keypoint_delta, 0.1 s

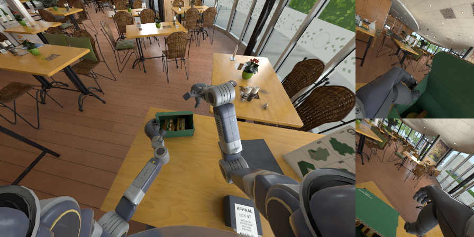R 88 423 459, -10 96 26, -15 -27 95, 63, tips 15 8 124, 21 86 125, 4 86 125, -12 86 122, -28 89 109. L -129 579 435, 24 34 91, 94 16 -30, 0, tips 16 -40 124, 22 -55 125, 6 -52 125, -12 -48 120, -28 -50 109. Base. Head -3 52. Camera 697, 0 78 62, 100 0 0

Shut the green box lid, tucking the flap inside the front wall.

R449502507501500499499501499t500500500i500500500m500500500r500499500l500500500 L500503500502500499502500499t495483493i499511496m500510495r500500500 B500500500 E500500
